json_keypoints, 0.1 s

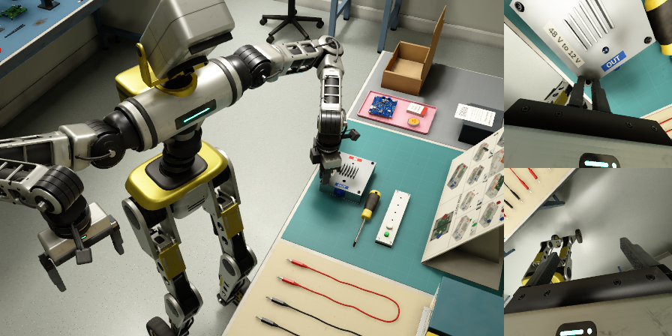R 310 -394 1199, 0 0 -100, 0 -100 0, 110. L 265 311 906, 0 0 -100, 87 -49 0, 14. Base. Camera 936 -515 2005, -54 45 -71, 65 76 -2
{"right": {"points": [309.7, -394.1, 1318.9, 309.7, -329.1, 1198.9, 309.8, -459.1, 1198.9]}, "left": {"points": [264.7, 310.8, 1025.9, 279.8, 302.7, 905.9, 249.6, 319.5, 905.9]}, "base": [0.0, 0.0, 0.000]}

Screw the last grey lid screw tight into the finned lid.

{"right": {"points": [309.8, -394.1, 1318.9, 309.8, -329.1, 1199.0, 309.9, -459.1, 1198.9]}, "left": {"points": [264.8, 310.9, 1025.9, 281.9, 311.2, 905.9, 247.5, 311.0, 906.0]}}
